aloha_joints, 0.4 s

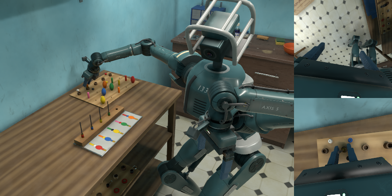R joints 103 76 -112 74 -107 61 51, 509 -633 50, 34 -36 -87, -72 -69 0, 26. L joints 25 126 1 117 133 -98 23, 270 379 281, 0 0 -100, 0 -100 0, 110. Torso joints 244. Base. Camera 611 828 822, -27 -80 -53, -94 33 -2
[0.430, 2.206, 0.019, 2.047, 2.322, -1.706, 0.394, 1.00, 1.792, 1.328, -1.953, 1.297, -1.870, 1.067, 0.886, 0.23, 0.244, 0.000, 0.000, 0.000]

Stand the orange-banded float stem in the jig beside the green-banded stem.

[0.430, 2.206, 0.019, 2.047, 2.322, -1.706, 0.394, 1.00, 1.792, 1.328, -1.953, 1.297, -1.870, 1.067, 0.886, 0.00, 0.244, 0.000, 0.000, 0.000]
